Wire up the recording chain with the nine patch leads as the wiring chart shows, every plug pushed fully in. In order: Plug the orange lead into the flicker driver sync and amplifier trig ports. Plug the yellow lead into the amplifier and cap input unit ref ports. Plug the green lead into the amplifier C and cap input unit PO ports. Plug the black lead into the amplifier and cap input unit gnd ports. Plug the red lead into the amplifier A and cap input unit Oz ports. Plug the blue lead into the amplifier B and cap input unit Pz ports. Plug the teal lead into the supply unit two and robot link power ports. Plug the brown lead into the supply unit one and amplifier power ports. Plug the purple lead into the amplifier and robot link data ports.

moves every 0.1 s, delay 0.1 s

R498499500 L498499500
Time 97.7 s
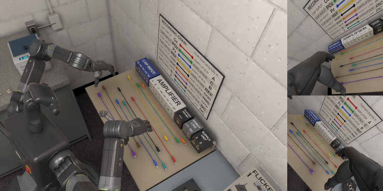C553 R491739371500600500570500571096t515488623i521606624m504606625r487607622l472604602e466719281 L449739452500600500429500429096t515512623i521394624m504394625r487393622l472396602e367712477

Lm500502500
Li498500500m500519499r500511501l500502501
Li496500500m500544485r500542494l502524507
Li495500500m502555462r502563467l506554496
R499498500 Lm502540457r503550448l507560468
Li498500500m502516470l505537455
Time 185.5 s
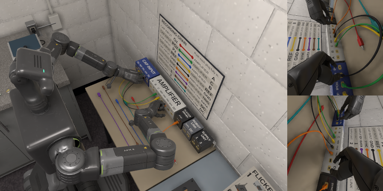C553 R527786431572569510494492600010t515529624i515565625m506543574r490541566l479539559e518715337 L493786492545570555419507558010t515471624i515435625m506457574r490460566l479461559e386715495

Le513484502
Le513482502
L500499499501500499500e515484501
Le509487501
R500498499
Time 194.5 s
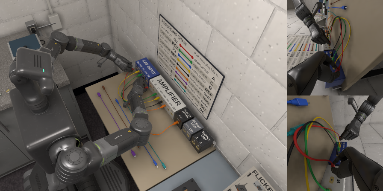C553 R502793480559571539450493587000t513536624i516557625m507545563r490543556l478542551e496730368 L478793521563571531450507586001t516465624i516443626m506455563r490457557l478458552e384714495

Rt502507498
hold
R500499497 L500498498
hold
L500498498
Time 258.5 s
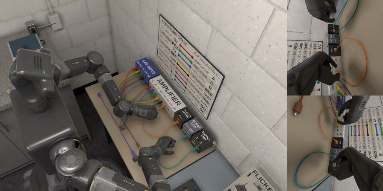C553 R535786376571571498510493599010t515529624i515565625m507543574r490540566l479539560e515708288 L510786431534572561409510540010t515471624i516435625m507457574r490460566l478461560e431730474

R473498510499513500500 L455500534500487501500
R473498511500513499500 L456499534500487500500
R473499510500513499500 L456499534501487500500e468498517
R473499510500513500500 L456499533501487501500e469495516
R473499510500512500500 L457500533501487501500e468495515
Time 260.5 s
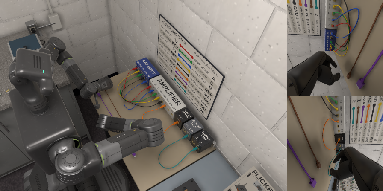C553 R494789389549570448578493563010t515529624i515565625m507543574r490540566l479539560e508715360 L440789484479571567407507463010t515471624i516435625m507457574r490460566l478461560e377721493

R494517502500511500500e488513511 L490517509501489500500
R497514500500507500500 L495513504500492501500
R499508500500504501500 L498507501500496501500
L499502500500498500500
hold
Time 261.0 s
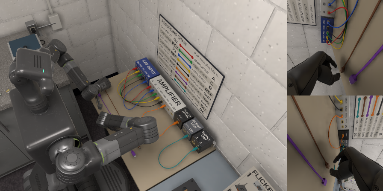C553 R491796390541570442585493551010t515529624i515565625m507543574r490540566l479539560e503720365 L435796488469571564413507451010t515471624i516435625m507457574r490460566l478461560e378725492

hold
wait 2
R501500498 L501498498
R501500497
R501500498 L501498498
hold
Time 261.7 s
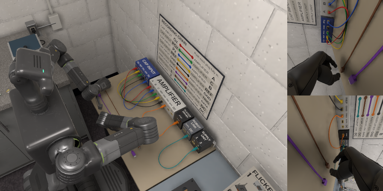C553 R491796390541570442585493552010t515529624i515565625m507543574r490540566l479539560e503720365 L435796487469571564413507450010t515471624i516435625m507457574r490460566l478461560e378725492

hold
hold
R500507499501500499500e498509498 L501507499
R499515499501499499500e497518494 L501515499501499500500
R499516499501499500500e497519493 L501516498
R500511499t500503500i500497500e498514494 L500511499t501499501i500503500
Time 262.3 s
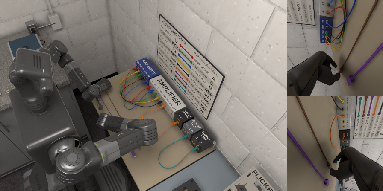C553 R491799390541570442585493552010t515529624i515565625m507543574r490540566l479539560e502724364 L435799487469571564414507450010t515471624i516435625m507457574r490460566l478461560e379727491

R500506499t500505500i501495500e498508496 L500506499t500496501i500505500
R501503499t501505500i501495500e499504498 Li500505500
R501502499t502505500i500495500 L500502500t502495500i500505500
Rt503506500i500495500 Lt503494500i501505500
Rt503506500i501494500 Lt503493500i501506500
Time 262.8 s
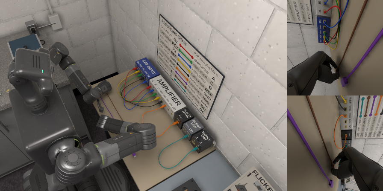C553 R491802390542571443585492552004t512533625i516560626m507543574r490540566l479539560e502728362 L435802487469570564414507450004t512468625i515440626m507457574r490460566l478461560e381728491

Ri501493500 Lt503497500
Rt503506498i501494498 Lt503492497i501508497r500500499l501500499
R501500498t504513496i502488495m500500498r500501498l500500498 L500499500499501501500t504485495i502513495m500500497r500500497l501500497
R503488498500497500500t504519493i503482492m500500497r500500497e506487501 L502487499499503501500t504480493i503518492
R507474499500493500500m500500497r500500497l501500497e511475500 L507473497500507500500t503482494m500500497r500500497l501500497
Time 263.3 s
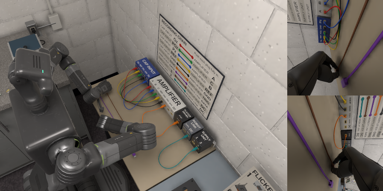C553 R491802390542571443585492552001t512535625i516558627m507543574r490540566l479539560e502728362 L436802487469570564414508450001t512465625i516442626m507457574r490460566l479461559e381728491

R514464500500489500500t503515495i503485494m500500497r500500497e517468493 L517464493500511500500t503488496i502513495m500500497r500500497l501499497
R519464499500486500500t503510497i502490496m500500497r500500497l501501498e520464487 L526464489500515500500t502492497i501508497m500500497r500500497
R525468499500484500500t502508497i501492497m500500497r500500497l500500498e520461484 L533467486500516500500m500500497r500500497l500500498
R528471500500484500500m500500497r500500497l500500498e519458482 L536470485500516500500m500500497r500500497l500500498
R531474501500484500500m500500497l500500498e519461475 L541473483500517500500m500500497
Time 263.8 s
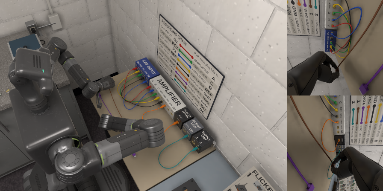C553 R499787390552571452573492568000t513535624i516557626m507543569r490540561l479540555e510712358 L446787484482571569406507468001t513465624i516443625m507456568r490460560l479460554e380721493

R532477500500484500500t502510497i502491497m500500497r500501498l500501498e519471465 L543477482500517500500
R535480499500484500500l500501498e517473461 L546480480500517500500m500499498r500499499l500499499
R536484498500484500500t502511497i502489496m500501498r499501498e515477457 L547484478500517500500
R536490498500483500500t502513496i502487495m500501498r499501499l500501499e513488450 L548490476500517499500
R535496497500484500500t502515496i502486495r500501499l500501499e511500445 L547495475500516499500t502490497m500500499r499499499l500499499
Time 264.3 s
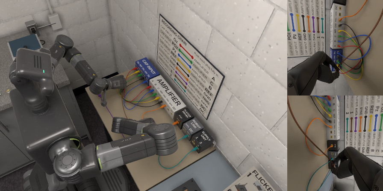C553 R516776392563570468551493586000t513535624i517557626m507544565r490541557l479541552e519696342 L469777475502571571400506497001t513465624i516443625m507455564r491459558l479459552e391719494

R535499496500484500500t503517495i502484494m500501499r500501499e507506444 L547498474500516500500t502488497i502510497
R535500496500484500500t503518494i502483493r500501499e504507443 L547499473500517500500t502486496i502512496
R534499494501483500500r500501499e500507442 L546499472500518499500t502485496i502514495m500500499r500499499
R532500493501483500500e496509446 L544499471499517499500t503484495i503516494
R530499493501484500500e494506453 L541498471499517500500t503483494i503518493r500499499
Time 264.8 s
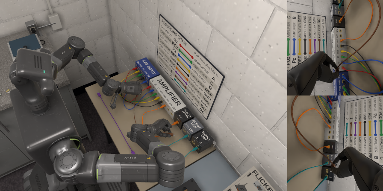C553 R534776391570570487525493597000t512536624i516557625m507545563r490542556l478542551e522698314 L494776462522570567404506526000t513464624i516443626m507455563r490458557l478458551e407719491

R528500493500484500500e493504460 L540498471500517500500r500499499
R526500492500484500500e492502465 L536500472500517500500
R524499492501483500500e492499471 L534499472499517499500
R521500491501483500500e493497477 L531499472499517499500
R517503490500483501500 L528502473499517500500
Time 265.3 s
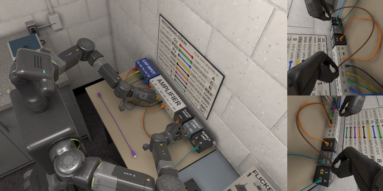C553 R549775388571570507497493600000t512536624i516557625m507545563r490543556l478542551e519699295 L515775447541571558415506552000t512464624i516443626m507455563r490457556l478458551e421718485

R515507490500484501500 L525508474500517500500
R513513491500484500500 L521515476500517499500
R510521491500484500500 L517522477499517499500e514506488
R508526492500484500500 L514525480499516500500
R506528492500485500500 L509527485500515500500
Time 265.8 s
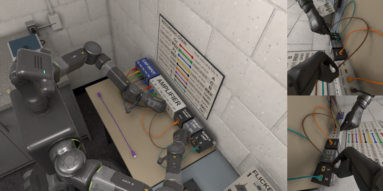C553 R556781385566570527469493595000t512536624i516557625m507545563r490543556l478542551e516704287 L528781434556570543434507574000t512464624i516443626m507455563r490457556l478458551e431719479

R503527494500486500500 L505527491500514500500
R501519497500490500500 L502520496499510500500t504485495i503515494
R499510499501494500500t504512496i502488496 L500510498499506500500t504490497i502510496
Rt503508498i501492498 L499503499t503492498i501508497
hold
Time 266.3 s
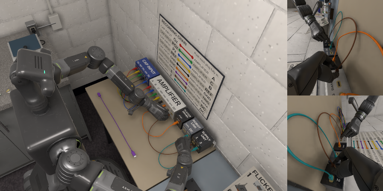C553 R558792382559571539451493587000t512536624i516557625m507545563r490543556l478542551e512718285 L532792429563571532449507586000t512464624i516443626m507455563r490457556l478458551e434723476

R499499500
Rr499500501 Lr500500501
hold
hold
R498498501
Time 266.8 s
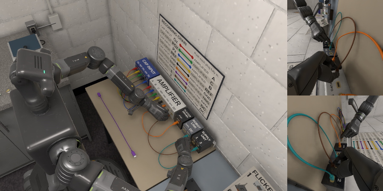C553 R558793382559570540450493586001t513535625i516558626m507545563r490542557l478542551e511719285 L532793428563571531450507586001t513465625i516443625m507455563r490457557l478458551e434723475

R497497502 L498499502
hold
R498498502
hold
hold
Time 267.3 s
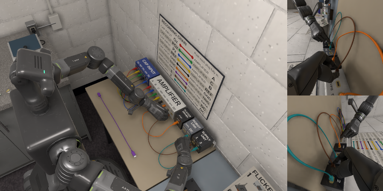C553 R558793383559570540450493586001t513535625i516558626m507545563r489542557l478542551e512719285 L531793429563571531450507586001t513465625i516443625m507455563r490457557l478458551e433723476

hold
R501500501501502499500 L499499500500498498500
R503501502501504498500 L501500501499497496500
R505501503501504499500 L502501502499497497500
R505499504 L504499504
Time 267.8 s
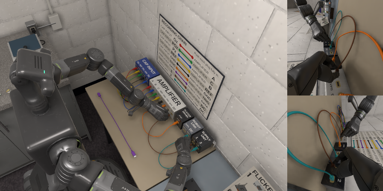C553 R559793383561569538453493588001t513535625i516558626m507545563r489542557l478542551e511720285 L532793429565569532448509585001t513465625i516443625m507455563r490457557l478458551e432726475

R505499504 L504498504
R503499503 L504498503
R503498502500500499500t501510497i502489496 Lt501490497m500500501
Rt500512496i502487495r500501499 L502499502t501488496i502510496r500500499
Rt501514495i503486495 Lt501486496i502512496m499500500
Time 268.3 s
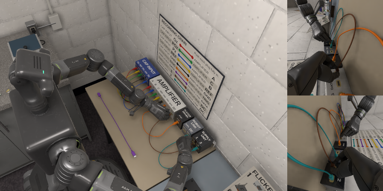C553 R560793384561569538454492588001t514535625i516557626m507545563r489542557l478542551e512721287 L533793430565569532448509585001t514465625i516443625m507455563r490457557l478458551e433726475

Rt501516494i503485494 Lt501485495i502514495
Rt501518494i502484494 Lt501484494i502515494m500500499
Rt502523491i503478490 Lt502478491i504521491
R502498502t503528488i504473487 L501500503t503472488i505527487
R503498503t504528488 L502500504
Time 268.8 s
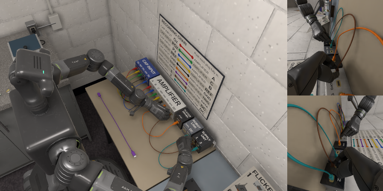C553 R561793384561569538454492588000t513536624i516556625m507545563r490543556l478542551e512721287 L534793430565569532448509585000t513464624i516443625m507455563r490457556l478458551e433726474

R504498503 L503500505
R505499503 L503500506
R506499503 L504500506
R506499503 L504500506
hold
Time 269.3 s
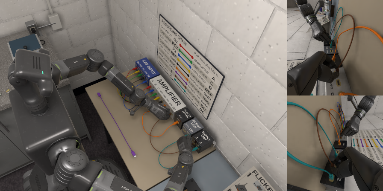C553 R561793384561569538454492588000t513536624i518556626m507545563r490543556l478542551e512721288 L534793430565569532448509585000t513464624i517444625m507455563r490457556l478458551e433726474

hold
R506498504t505532485i505470483 L505500506t505467485i505530484
R507498505t506535482i506467480 L506501506t506464482i506533481
R508498505t506536482i506466480 L506501507t506463481
R509499505t506536481 L506501508
